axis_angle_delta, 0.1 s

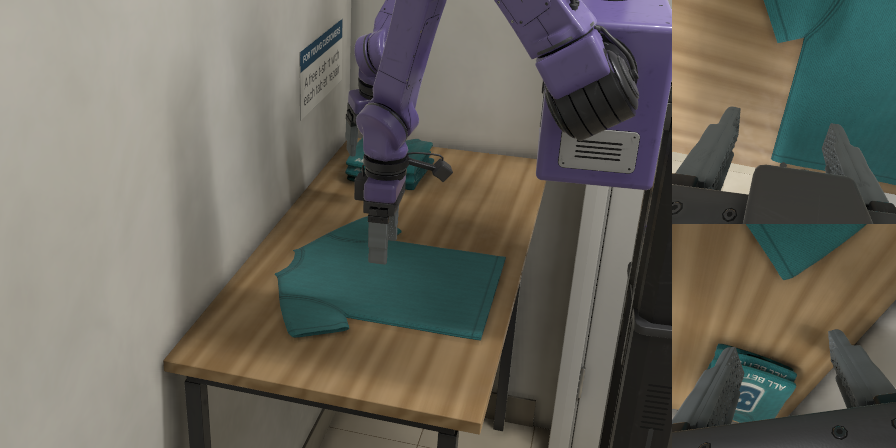R 453 -245 163, 8 -21 -97, 86 51 -4, 74. L 354 168 161, 0 1 -100, -2 -100 -1, 74. Base. Camera 144 1451 842, 20 -87 -45, -97 -22 1

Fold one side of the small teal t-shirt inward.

right position: 0.0 0.3 -1.4; rotation: 0.16 0.17 0.97 6.7
left position: -1.2 -4.6 -1.9; rotation: -0.62 -0.32 -0.71 0.7
base: 0.0 0.0 0.0
